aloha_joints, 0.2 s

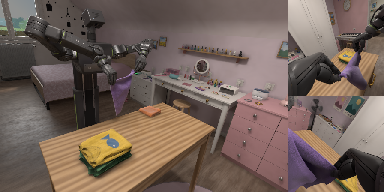R joints 127 37 -122 129 63 -53 99, 466 -53 1097, 4 18 -98, 99 15 7, 0, tips 10 29 105, 14 42 105, 3 42 108, -11 39 102, -24 40 92. L joints 133 69 -123 127 108 -38 34, 435 139 1155, -13 -44 -89, -89 45 -9, 1, tips 8 -29 105, 15 -42 105, 4 -44 107, -11 -38 102, -23 -40 92. Torso joints 764. Base. Camera 1243 -529 1387, -67 64 -37, 66 74 8
[2.323, 1.198, -2.152, 2.222, 1.879, -0.665, 0.601, 0.01, 0.008, -0.029, 0.105, 0.015, -0.042, 0.105, 0.004, -0.044, 0.107, -0.011, -0.038, 0.102, -0.023, -0.040, 0.092, 2.217, 0.642, -2.127, 2.251, 1.091, -0.925, 1.728, 0.00, 0.010, 0.029, 0.105, 0.014, 0.042, 0.105, 0.003, 0.042, 0.108, -0.011, 0.039, 0.102, -0.024, 0.040, 0.092, 0.764, 0.000, 0.000, 0.000]

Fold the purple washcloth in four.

[2.293, 1.257, -2.166, 2.291, 1.685, -0.611, 0.850, 0.00, 0.014, -0.051, 0.097, 0.016, -0.030, 0.101, 0.004, -0.036, 0.103, -0.011, -0.039, 0.102, -0.023, -0.041, 0.092, 2.269, 0.599, -2.120, 2.286, 1.142, -1.034, 1.769, 0.01, 0.015, 0.050, 0.097, 0.016, 0.031, 0.100, 0.004, 0.034, 0.102, -0.011, 0.039, 0.102, -0.023, 0.041, 0.092, 0.764, 0.000, 0.000, 0.000]
